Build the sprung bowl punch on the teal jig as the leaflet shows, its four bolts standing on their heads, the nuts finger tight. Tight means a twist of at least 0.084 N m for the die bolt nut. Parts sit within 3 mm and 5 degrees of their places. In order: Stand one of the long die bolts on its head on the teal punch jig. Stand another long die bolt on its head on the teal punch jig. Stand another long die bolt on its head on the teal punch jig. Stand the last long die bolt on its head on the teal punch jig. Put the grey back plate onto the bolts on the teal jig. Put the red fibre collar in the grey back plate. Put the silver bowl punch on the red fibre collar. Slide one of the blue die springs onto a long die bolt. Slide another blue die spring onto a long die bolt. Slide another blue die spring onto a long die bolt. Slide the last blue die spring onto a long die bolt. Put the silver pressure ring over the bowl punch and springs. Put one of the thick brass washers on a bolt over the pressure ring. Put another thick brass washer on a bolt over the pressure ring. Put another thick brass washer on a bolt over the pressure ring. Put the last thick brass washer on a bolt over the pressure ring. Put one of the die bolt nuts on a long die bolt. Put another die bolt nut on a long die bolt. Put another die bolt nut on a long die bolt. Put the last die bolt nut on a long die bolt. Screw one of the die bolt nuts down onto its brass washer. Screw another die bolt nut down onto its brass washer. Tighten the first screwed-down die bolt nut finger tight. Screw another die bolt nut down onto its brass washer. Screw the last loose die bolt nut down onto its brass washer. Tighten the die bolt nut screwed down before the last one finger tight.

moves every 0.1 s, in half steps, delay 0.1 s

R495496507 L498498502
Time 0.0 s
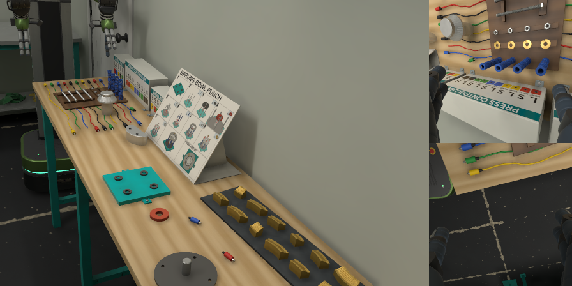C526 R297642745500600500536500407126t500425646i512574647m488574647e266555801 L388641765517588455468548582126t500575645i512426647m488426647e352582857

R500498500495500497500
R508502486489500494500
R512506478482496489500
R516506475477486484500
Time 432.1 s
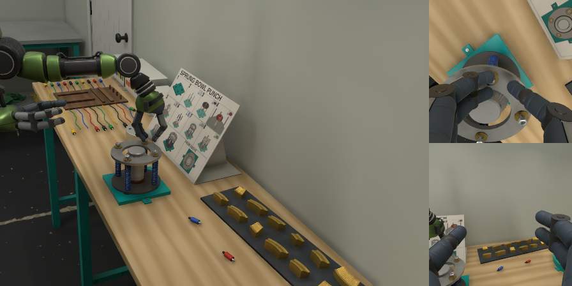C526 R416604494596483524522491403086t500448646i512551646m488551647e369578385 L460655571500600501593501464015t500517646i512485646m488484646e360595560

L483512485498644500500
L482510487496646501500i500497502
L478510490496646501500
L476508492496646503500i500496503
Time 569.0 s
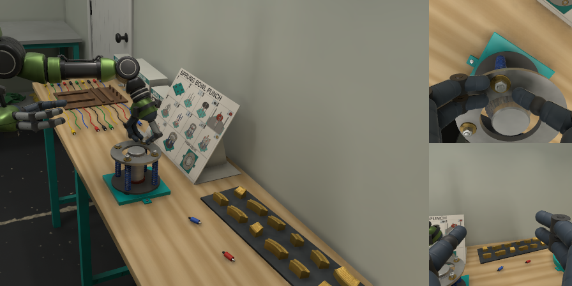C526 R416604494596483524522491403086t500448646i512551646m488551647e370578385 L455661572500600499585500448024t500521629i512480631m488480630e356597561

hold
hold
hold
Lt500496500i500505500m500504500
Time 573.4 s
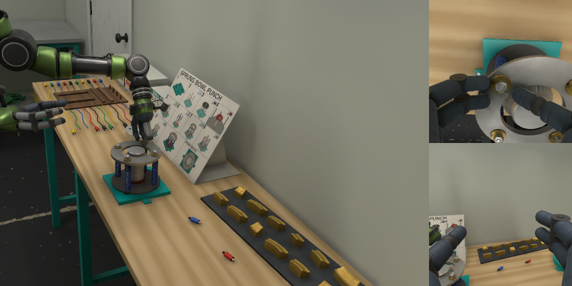C526 R416604494596483524522491403086t500448646i512551646m488551647e370578385 L455661572500600500544500410024t500521630i512480631m488481631e365591565

Lm500499501
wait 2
L498498500500492500500
L498498500500484500500
L498500498500474500500
L498500498500468500500
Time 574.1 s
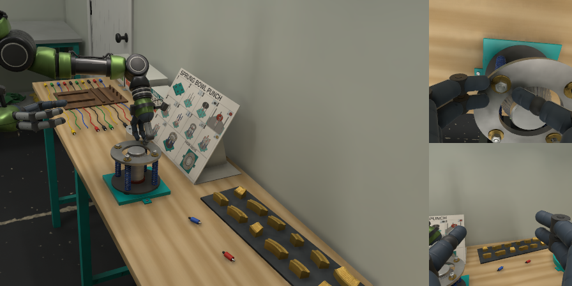C526 R416604494596483524522491403086t500448646i512551646m488551647e370578385 L455661572500600500551500414024t500521630i512480631m488481631e364592564

L498500498500468498500
L498498500500474498500
hold
hold
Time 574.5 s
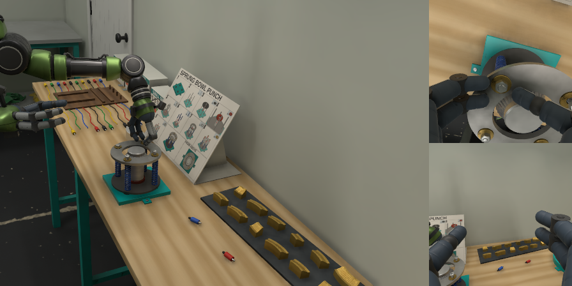C526 R416604494596483524522491403086t500448646i512551646m488551647e370578385 L455661572500600500564500423024t500521630i512480631m488481631e361594563

L498498500
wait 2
Lt500495500i500505500m500505500
hold
Lt500495500i500505500m500505500
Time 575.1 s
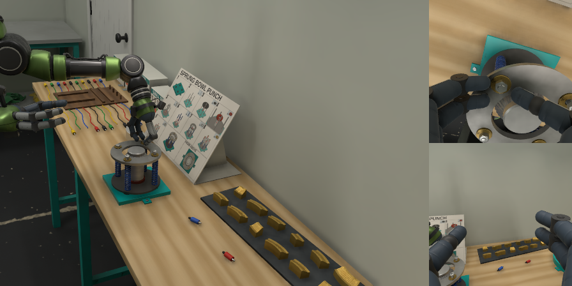C526 R416604494596483524522491403086t500448646i512551646m488551647e370578385 L455661572500600500564500423018t500518630i512483631m488484631e361594563

Lt500495500i500505500m500505500
Lt500495500i500505500m500505500
Lt500495500i500505500m500505500
Lt500500499i500505500m500505500
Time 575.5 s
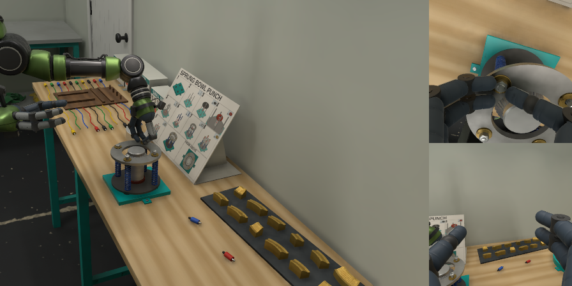C526 R416604494596483524522491403086t500448646i512551646m488551647e370578385 L455661572500600500564500423008t500514630i512487631m488489631e361594563

Lt500500499i500500499m500505499
Lm500505500
Lt500495498i500504498m500502499
Lt500488493i500510496m500506496
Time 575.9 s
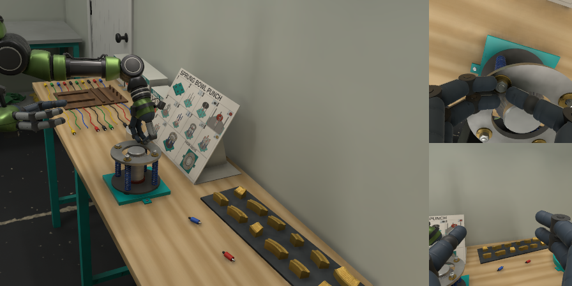C526 R416604494596483524522491403086t500448646i512551646m488551647e370578385 L455661572500600500564500423006t500514630i512488631m488494631e361594563

Lt500485491i500512494m500507494
Lt500487492i500513493m500507495
Lt500491494i500512493m500503498
Lt500489493i500513493m500502499
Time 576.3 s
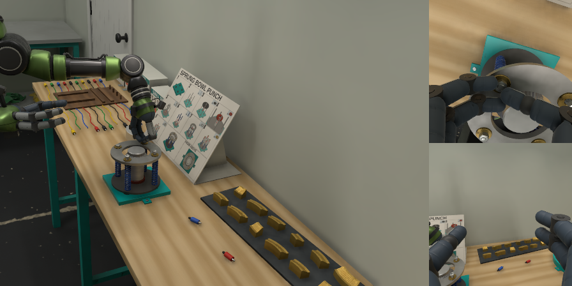C526 R416604494596483524522491403086t500448646i512551646m488551647e370578385 L455661572500600500564500423000t500509627i512488631m488500626e361594563

Lt500491494i500512493m500501499
Lt500489493i500513493m500502499
Lt500488492i500514492m500503498
L496500501500504500500t500487491i500515491m500504498
L496500503500534500500t500486490i500517490m500505497
L495500505500566500500t500485490m500505497
L495500507500592500500
L497500507500596500500
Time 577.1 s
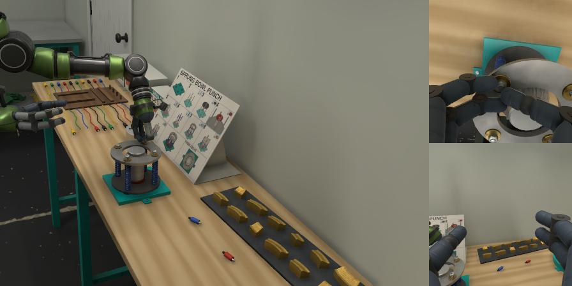C526 R416604494596483524522491403086t500448646i512551646m488551647e370578385 L455661572500600500539500408000t500509627i512487632m488501626e366590565

L495500505498570500500
L495500505498538500500
Li500519489m500505497
hold
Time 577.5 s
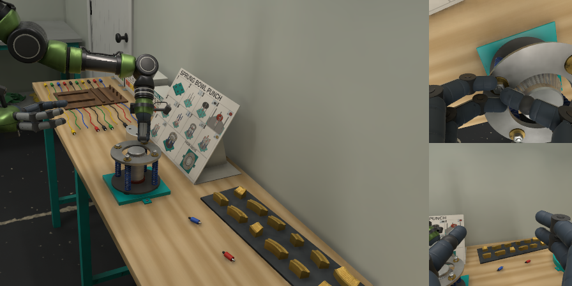C526 R416605494596483524522491403086t500448646i512551646m488551647e370578385 L456661572500600500509500400000t500508627i512488632m488501626e372585567

hold
L492500503
Lt500492495i500510494m500503498
Lt500500499i500501500m500500499
Lt500502500i500498500m500498500
Lt500503500i500497500m500497500
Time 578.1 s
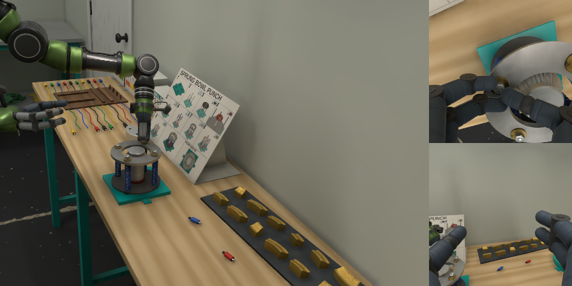C526 R416604494596483524522491403086t500448646i512551646m488551647e370578385 L455661573500600500508500400000t500510627i512488632m488500626e372585567

Lt500504500i500495500m500496500
Lt500509501i500492500m500487502
Lt500511502i500490499m500484503
Lt500507502i500490499m500485504
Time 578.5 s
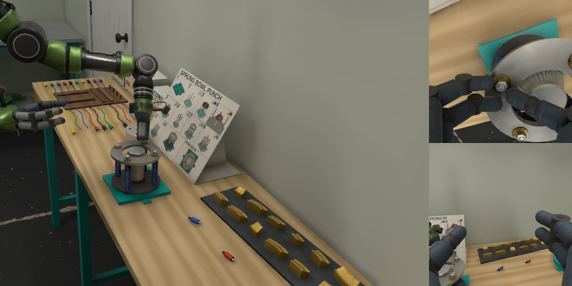C526 R416604494596483524522491403086t500448646i512551646m488551647e370578385 L455661573500600500509500400016t500518628i512481632m488490628e372585567

Li500498499
Li500502500
hold
Li500502500m500499500
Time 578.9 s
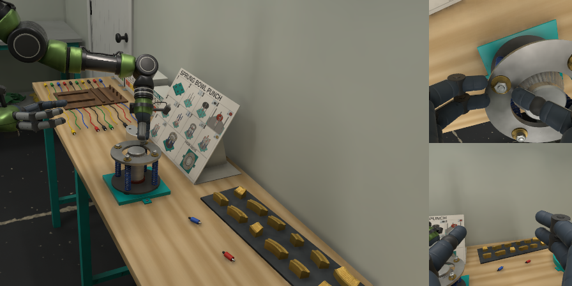C526 R416604494596483524522491403086t500448646i512551646m488551647e370578385 L455661573500600500509500400024t500521629i512479631m488481630e372585567

Lm500499500
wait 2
L498498500500492500500
L498498500500482500500
L498498500500468500500
L498500498500456500500
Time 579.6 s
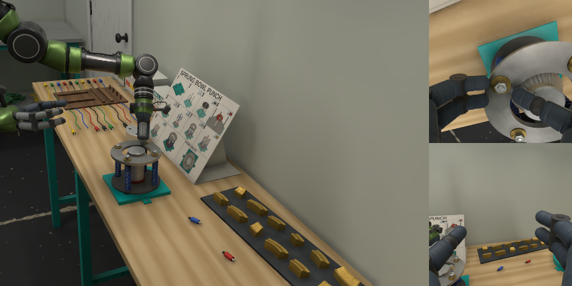C526 R416604494596483524522491403086t500448646i512551646m488551647e370578385 L455661573500600500515500401024t500521629i512479631m488480631e371586567

L498500498500442500500
L498498498500430500500
L498498498500416500500
L499498496500406500500
